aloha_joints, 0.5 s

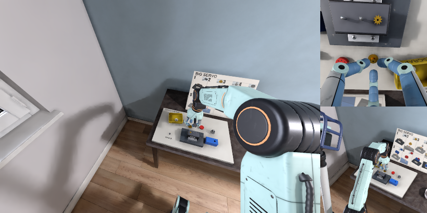R joints -25 35 83 -6 52 -45, 500 239 60, 0 0 -100, 30 95 1, 18, tips 0 -17 147, 15 8 147, -15 8 146. Torso joints 165. Base. Camera 51 245 664, 60 30 -74, 45 -89 0
[-0.431, 0.617, 1.446, -0.098, 0.901, -0.785, 0.12, 0.000, -0.017, 0.147, 0.015, 0.008, 0.147, -0.015, 0.008, 0.146, 0.165, 0.000, 0.000, 0.000]

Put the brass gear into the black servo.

[-0.426, 0.654, 1.453, -0.101, 0.856, -0.784, 0.13, 0.000, -0.017, 0.147, 0.015, 0.009, 0.147, -0.015, 0.008, 0.146, 0.165, 0.000, 0.000, 0.000]
